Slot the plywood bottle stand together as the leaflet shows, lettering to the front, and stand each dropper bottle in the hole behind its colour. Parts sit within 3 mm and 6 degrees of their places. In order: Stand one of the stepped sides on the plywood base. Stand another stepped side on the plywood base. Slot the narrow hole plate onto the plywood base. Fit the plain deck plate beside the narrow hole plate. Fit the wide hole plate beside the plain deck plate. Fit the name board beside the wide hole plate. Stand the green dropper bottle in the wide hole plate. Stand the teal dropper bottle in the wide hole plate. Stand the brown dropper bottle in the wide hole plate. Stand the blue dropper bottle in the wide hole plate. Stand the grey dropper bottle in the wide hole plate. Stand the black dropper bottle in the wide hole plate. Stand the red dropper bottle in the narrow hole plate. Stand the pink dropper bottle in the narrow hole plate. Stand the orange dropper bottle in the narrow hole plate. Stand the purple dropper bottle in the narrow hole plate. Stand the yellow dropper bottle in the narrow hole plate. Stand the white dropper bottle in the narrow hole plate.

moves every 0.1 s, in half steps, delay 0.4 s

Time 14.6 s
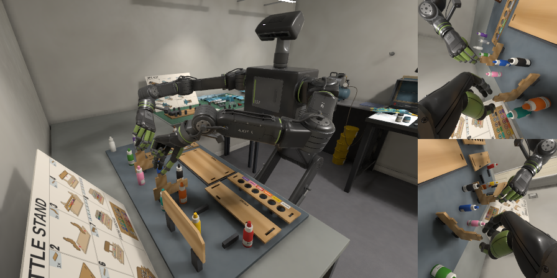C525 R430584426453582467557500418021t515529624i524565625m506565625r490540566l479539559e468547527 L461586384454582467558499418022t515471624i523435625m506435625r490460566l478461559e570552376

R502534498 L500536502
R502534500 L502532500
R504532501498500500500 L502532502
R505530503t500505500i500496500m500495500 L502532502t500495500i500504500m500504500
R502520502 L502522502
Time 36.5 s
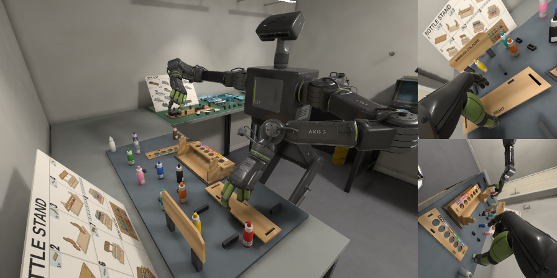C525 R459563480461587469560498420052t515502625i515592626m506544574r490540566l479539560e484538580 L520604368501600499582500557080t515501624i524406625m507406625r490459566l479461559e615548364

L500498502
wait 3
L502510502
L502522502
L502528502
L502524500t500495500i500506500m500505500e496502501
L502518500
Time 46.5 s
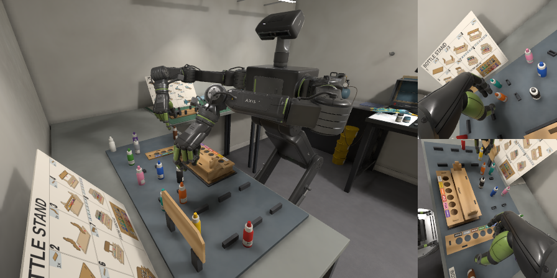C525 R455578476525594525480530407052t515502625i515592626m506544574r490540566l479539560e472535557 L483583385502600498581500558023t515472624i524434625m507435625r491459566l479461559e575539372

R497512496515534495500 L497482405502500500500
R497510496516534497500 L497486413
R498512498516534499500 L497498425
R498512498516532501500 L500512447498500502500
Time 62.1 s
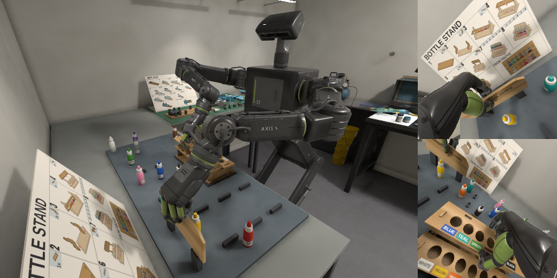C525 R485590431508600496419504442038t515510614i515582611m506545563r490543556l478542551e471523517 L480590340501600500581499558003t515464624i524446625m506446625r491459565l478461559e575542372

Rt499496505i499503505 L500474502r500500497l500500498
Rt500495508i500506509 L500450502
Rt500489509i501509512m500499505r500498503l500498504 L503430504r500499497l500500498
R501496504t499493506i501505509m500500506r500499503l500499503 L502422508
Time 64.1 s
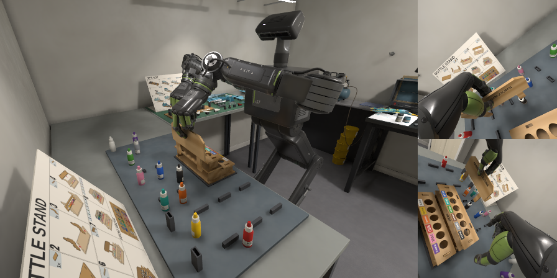C525 R471565460488599496463492408052t515501625i515592626m506543574r490540566l479540559e476519560 L480561397501600499581500558002t515463624i523446625m506446625r490458556l478458551e569526377

R482508544502480508500 L503512558502500500500
R491520524501490504500 L502522532e483504516
R497518507 L502518512
R502504500
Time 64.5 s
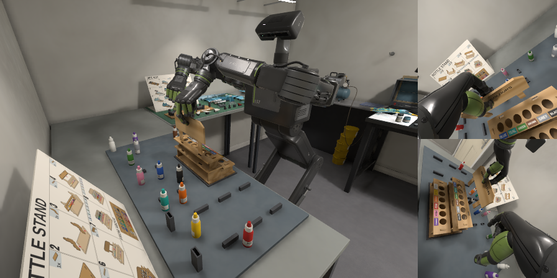C525 R464559475480598492488490401052t515501625i515592626m506543574r490540566l479540559e482526576 L480559420501600499581500558002t515463624i523446625m506446625r490458556l478458551e559523385

hold
hold
hold
hold
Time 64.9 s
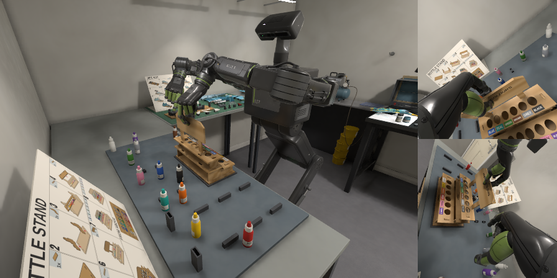C525 R460563481477597491498490401052t515501625i515592626m506543574r490540566l479540559e485530581 L480563429501600499581499559002t515463624i523446625m506446625r490458556l478458551e555523389

R504498497
L504496497
hold
hold
hold
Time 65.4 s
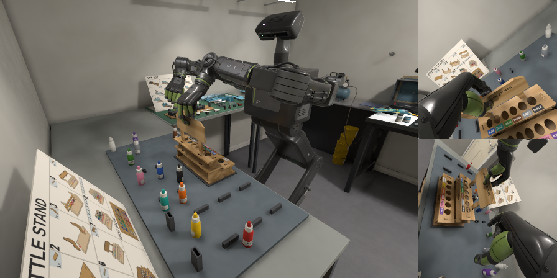C525 R461562481477597491498490401052t515501625i515592626m506543574r490540566l479540559e485530581 L480563429501600499581499558002t515463624i523446625m506446625r490458556l478458551e555523389

Ri500501500
Rt500497500i500504500
Rt500492499i500509499
Rt500489499i501511499
Rt500490498i501509498
Rt500494499i500505499
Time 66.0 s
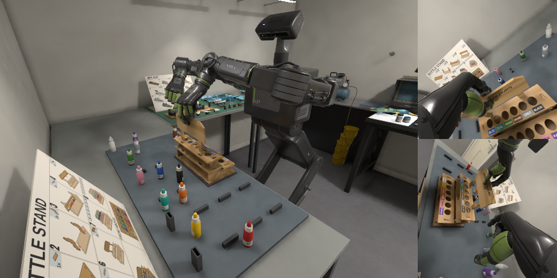C525 R461563481477597491498490400052t515501625i515593626m506543574r490540566l479540559e485530581 L480563429501600500581499558002t515463624i523446625m506446625r490458556l478458551e555523389

hold
hold
hold
Rt500512502i500488502 L504498499497500505500
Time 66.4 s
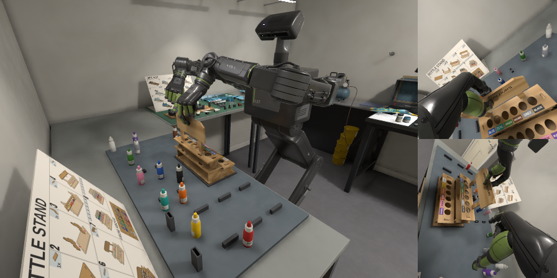C525 R461563481477597491498490400070t515489623i516605624m506543574r490540566l479540559e485530581 L480563429501600500581499558002t515463624i523446625m506446625r490458556l478458551e555523389

L504500499493500507500
Rt500514501i500487501 L504500499495500505500
Rt500510500i500489500 L502502500
Rt500509500i500489500 L502502500
Rt500509500i500489500 L502502500
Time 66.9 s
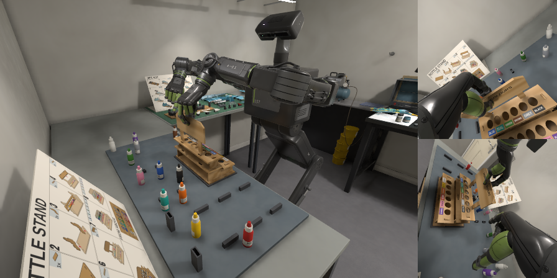C525 R461563481477597491498490400062t515494625i515599625m506543574r490540566l479540559e485530581 L480563429499600498581502558002t515463624i523446625m506446625r490458556l478458551e555523389

Rt500510500i500489500 L504504499
Rt500508500i500489500 L504506499
Rt500508500i500488500 L504506499
Rt500508500i500494500 L502504500
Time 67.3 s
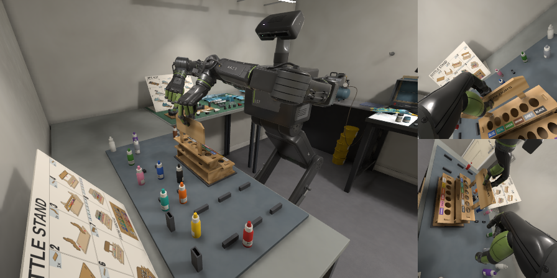C525 R461563481477597491498490401043t515506625i515586626m506543574r490540566l479540559e485530581 L480564429498600496581504558002t515463624i523446625m506446625r490458556l478458551e555523389

Rt500510500i500494500 L502502500
Rt500502499i500495499
Rt500505498i501490498m500500498r500500499l500500499 L504498499
Rt500503499i500497499m500501500r500500501l500499500
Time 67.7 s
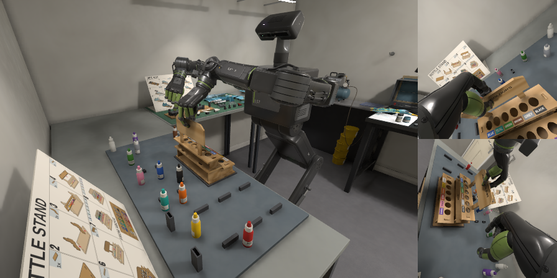C525 R461563481477597491498490400024t515518625i515570626m506543574r490540566l479540559e485530581 L480565429498600496581504558002t515463624i523446625m506446625r490458556l478458551e555524388

Rt500508499i500496499m500500499r500500499l500500499 Lm499506497r500499500
Rt500510498i500494498m500500497r500500497l500500497
Rt499500501i499504501m500500501r500500501l500500501 L502502500
Rr500500502l500500501 L502514500
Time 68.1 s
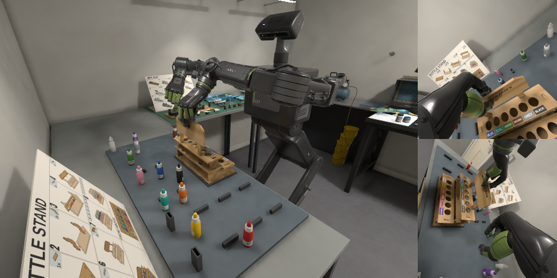C525 R461563481477597491498490400015t515524624i516564625m506543574r490540566l479540559e485530581 L480566429498600496581504558002t515463624i523446625m506446625r490458556l478458551e555525388

Rm500500502r500500502 L504524499
R504498499t500498500m500500501 L504528499
L504528499
L504522499
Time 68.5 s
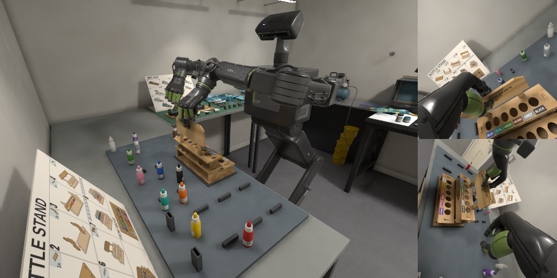C525 R461563481477597491498490401007t515530624i515562624m506543573r490540565l478539559e485530581 L480566429498600496581504558002t515463624i523446625m506446625r490457556l478458551e555525388

L502516500
L502512500
L502510500
L504508499
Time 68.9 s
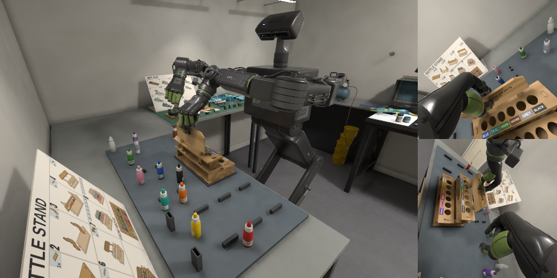C525 R461563481477597491498490400012t515527624i515566625m506544574r490540566l478539559e485530581 L480572429498600496581504558002t515463624i523446625m506446625r490457556l478458551e555528388

L504506499
L504504499
L502502500
hold
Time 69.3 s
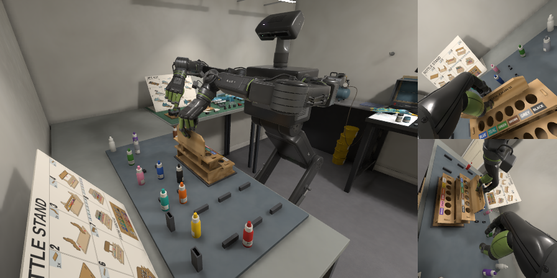C525 R461563481477597491498490401013t515527624i515566625m506544574r490540566l478539559e485530581 L480576429498600496581504558002t515463624i523446625m506446625r490457556l478458551e554530387

hold
L504498499
hold
R492502491500496502500 Lt500495499i500503499m500503499
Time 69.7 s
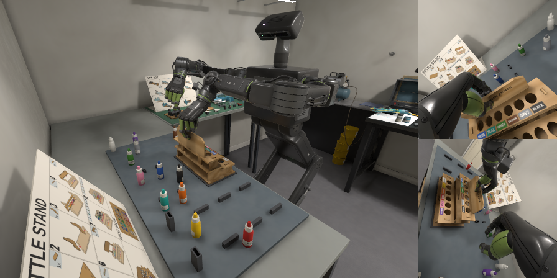C525 R461563481477597491498490401013t515527624i515566625m506544574r490540566l478539559e485530581 L480577429498600496581504558002t515463624i523446625m506446625r490457556l478458551e554531387

R475510474501494504500 L502496500t499500500i500501500m500501500
R455522456500488508500e474488460 Lt500502500i500498500m500498500
R438530443499478515500 Lt500504500i500496500m500496500
R428534437498472519500 Lt500509500i501487500m500488500r500501502l500501501
R426534437496470521500 Li500489500r500500504l501503503
R426534437496468523500 L504486499t500505500m500493500r500501504l501502505
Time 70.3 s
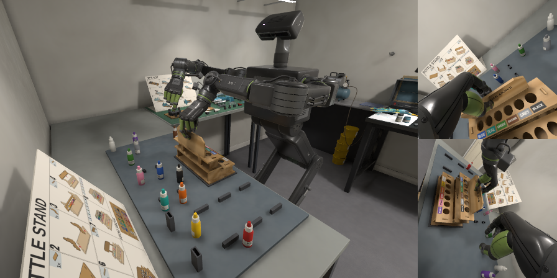C525 R458564479476597491500491400013t515527624i515566625m506544574r490540566l478539559e483529579 L480577429498600496581504558003t515464624i524446625m506446625r490457556l478458551e554531387

R428534437498468523500e468518423 L504464501l501501503e501474504
R428534435498470521500e471524418 L507442496500504500500r500503504l500500502
R426532435496470521500e474536411 L513426491496512501500r500502504l500500502
R431538440496470521500e480540410 L524428479494520501500r500501505
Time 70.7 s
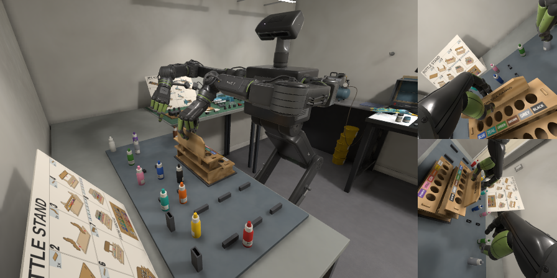C525 R444570467469594486517491402013t515527624i515566625m506544574r490540566l478539559e476529566 L480577428498600496581504558017t515470624i524438625m506438625r490458557l478459552e554531387

R438542447498472521500e487544413 L542442465492530502500r500500502l501500502
R455542458499480516500 L556454454490534500500r500500502l501500502
R475540476500490508500 L563460449488536500500
R490530492499496504500 L563466449488536500500l500500502
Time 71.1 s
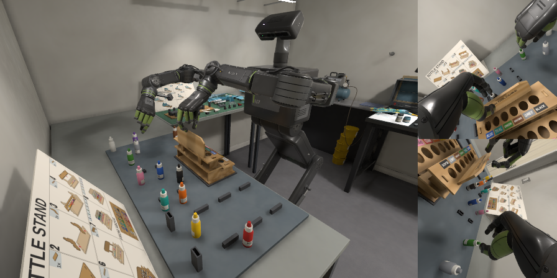C525 R425579451458587474543494410013t515527624i515566625m506544574r490540566l478539559e469535548 L481566428498600495583505555025t515473624i524433625m506434625r490460563l478461556e556524387

L564468451490536500500
L562472451490534500500e588508460
R502496500 L558482452490532502500e589510466
L546498462492526502500
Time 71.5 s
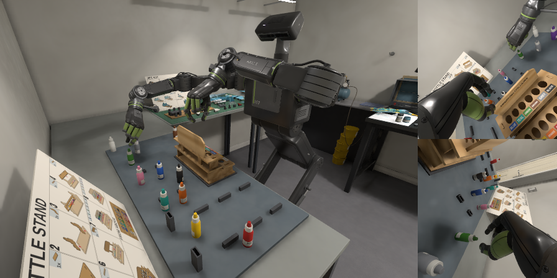C525 R415587442454582467556499417013t515527624i515566625m506544574r490540566l478539559e468543533 L489557420496599490593508536025t515473624i524433625m506434625r490460566l479461558e571521377

L530520476496516499500
L514524489
hold
hold
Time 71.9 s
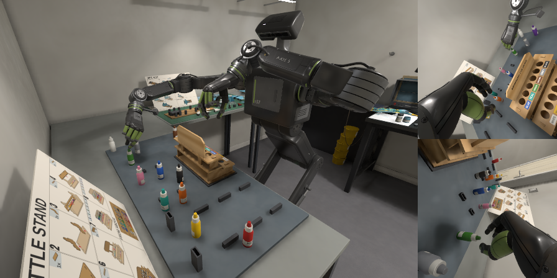C525 R413590442453582466557499418013t515527624i515566625m506544574r490540566l478539559e468544532 L504550407491598483599511507025t515473624i524433625m506434625r490460566l478461560e590523368

L500498502500500500500
hold
L502498502
hold
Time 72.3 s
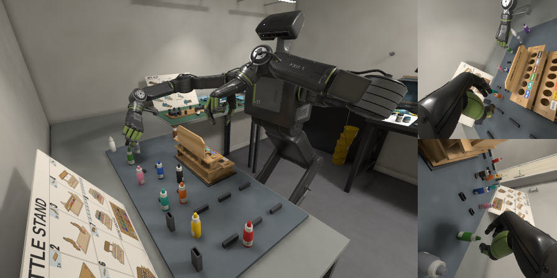C525 R413590441453582466557499418013t515527624i515566625m506544574r490540566l478539559e468544532 L508554404490598482599510499025t515473624i524433625m506434625r490460566l478461560e596526366

Lt500504501i500494501m500503498
Lt500516503i498482503m499516486
Lt500529501i497469501m499523467
Lt501533498i494469497m500516461
Lt501524496i494480495m501506470
Li494492497m501501485
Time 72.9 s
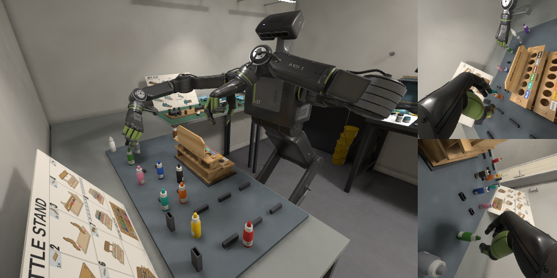C525 R413590441453582466557499418013t515527624i515566625m506544574r490540566l478539559e468544532 L507554404490598482599510499026t515474624i524432625m506434625r490460566l478461560e596526366

Li497495498m501502493
Lm500500495
Lm500499496
hold
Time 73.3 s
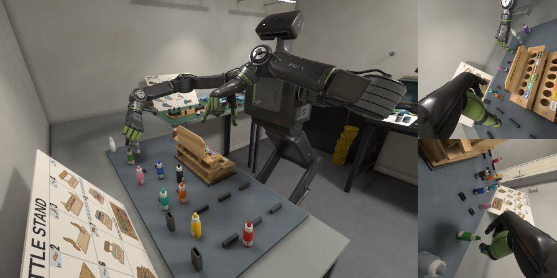C525 R413590441453582466557499418013t515527624i515566625m506544574r490540566l478539559e468544532 L507554404490598482599510499065t515508624i518399626m505456584r490460566l478461560e596526366

Lt500498501i500501501
R500504502 Lt500482502i500512501
R500516502500500502500 Lt500483501
R502526502 Li500513500
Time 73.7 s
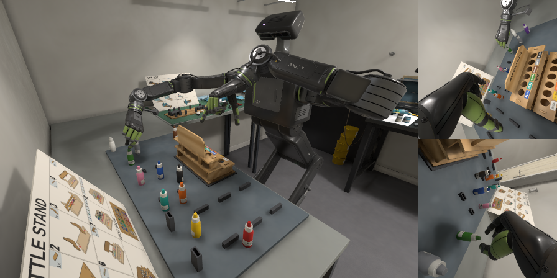C525 R413590442453582466557499418013t515527624i515566625m506544574r490540566l478539559e468544532 L507554404490598482599510499071t516512623i515396624m506456575r490460566l478461560e596526366

R502528502t500501500i500499500 Lt500491500i500511500
R502522502t500505500i500495500 Lt499486500i500512500
R502512500 Lt500486500i500512500
R502506500i500495500 Lt500489500i500512500
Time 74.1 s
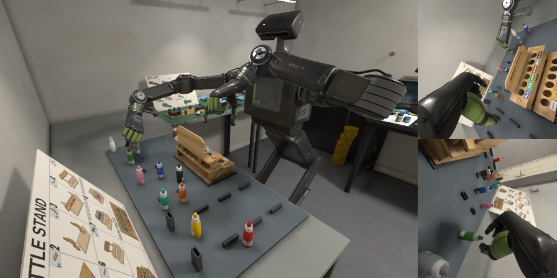C525 R413592442453582467557499418013t515527624i515566625m506544574r490540566l478539559e468545532 L507554404490598482599510499052t516498625i515407626m506456575r490460566l478461560e596526366

Rt500499500 Lt500491500i500512500
R502498502t501503499i501495498m500500499 Lt500492500i500505500
Rt501508498i501492497m500500497r500500497l501500498 Lt500498500i500505500
Rt502512497i502490497 Lt500497500i500503500
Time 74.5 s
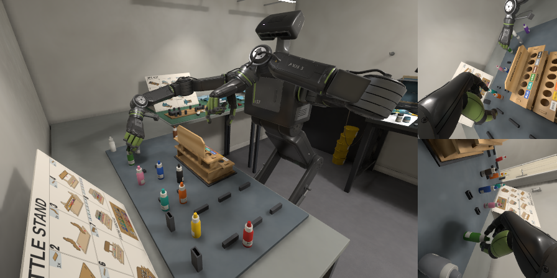C525 R413597442453581467557499418008t515531624i515563626m506544574r490540566l478539559e468548532 L507554404490598482599510499031t515484625i515421625m506456575r490460566l478461560e596526366

Rm500500497r500500497l501501497 Lt500498499i500505499m500500499r500500499l501500499
Rm500500497r500500497 Lt501492498i501509498m500500497r500500497l501499498
Ri501490497m500500497r500500497l501500498 Lt500498499i500503499m500501500r500499500l501500500
Rm500500497r500500497l500500498 Lt500496499i500504499m500500499r500500499l500500499
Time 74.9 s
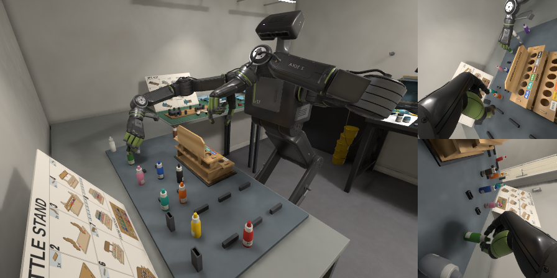C525 R413598442453581467557499418006t515531624i516560625m506544573r490540564l479539558e468548532 L507554404490598482599510499017t515475625i515431626m506456574r490460566l478461560e596526366

R500498502 Lt499504501i499496501m500500502r500500501l500500501
Rm500500497r500501497l500500498 Lt500499500i500501500m500499500
R502498502 Lt500495499i500505499m500500498r500499498l500500498
Rm500500497r500501498l500501498 Lt500501501i500498501m500500501r500500501l500500501
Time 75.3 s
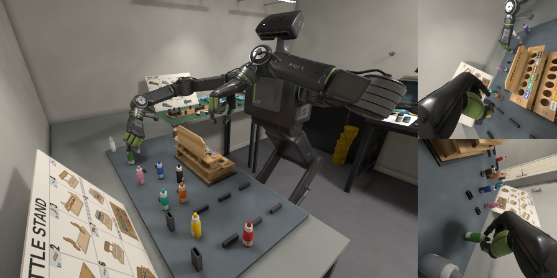C525 R413598442453581467557499418006t515531624i516560625m506544569r490540561l479540555e468548532 L507554404490598482599510499008t516470623i516438624m506457573r490460565l479461559e596526366

Lr500500501
R502494502m500501497r499501498 L498502498
R507476503 L483512487496506501500
R515456505500498500500r500501499l500501499 L469522476493514504500
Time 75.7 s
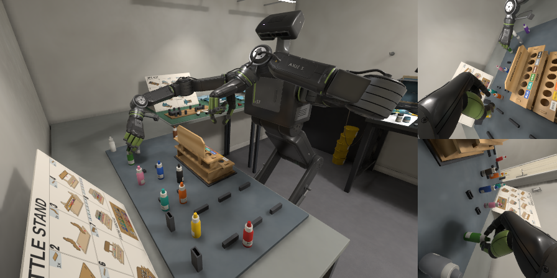C525 R413598442453581467557499418006t515531624i516560625m507544566r490541558l479540553e468548532 L507554404490598482599510499006t515468623i516440624m506457572r490459564l479461558e596526366

R535440513500494500500 L462526473489522506500
R558432523500490500500e501460555 L464528473485528507500
R574434532500486500500e505462564 L464528474484530509500
R583442537500484500500e509474564 L466526472484530509500
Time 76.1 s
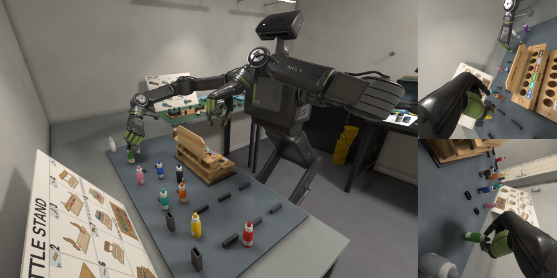C525 R414594442453581467557499418006t515531624i516560625m507545563r490542556l478541552e468548532 L505556402489597480599511496012t515472625i516434626m506457574r490460566l478461560e595527366

R585450536500484500500e512478561 L464526473484532509500
R587458538500482498500e513484556 L464528473483532507500
R587462540500482498500e518484558 L464528473483532507500
R588462542500484500500 L464526473485532509500
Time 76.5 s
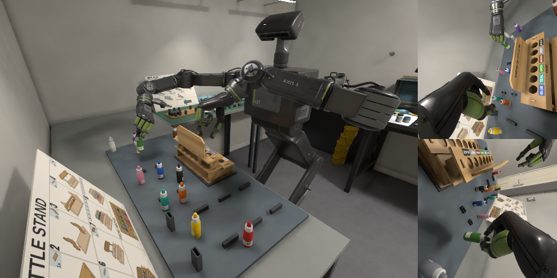C525 R427581447455581463564500423006t515531624i516560625m507545563r490542556l478542551e469540544 L496562396479594473596514474012t515472625i516434626m506457574r490460566l478461560e595533365

R591468539502482500500 L464528474485532507500
R593468528500482498500 L464524473484530509500
R595476508500482498500e507500517 L464528471484530509500e481516506
R595480483500484498500e499486494 L466528470484532509500
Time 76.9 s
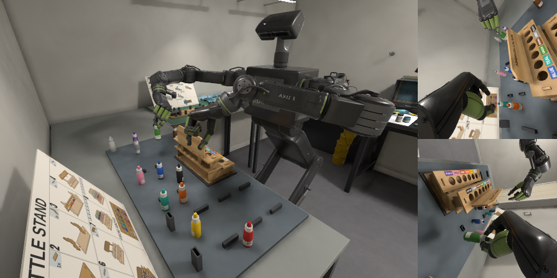C525 R445573455460581457573500431006t515531624i516560625m507545563r490542556l478542551e472536557 L487569389467589469586514450012t515472625i516434626m506457574r490460566l478461560e594537365

R585484455502484500500 L466526470482532510500
R574488432502482500500 L466528470481532508500
R564494420500482500500 L466530470483532507500
R553500418500484498500 L466534474483532507500
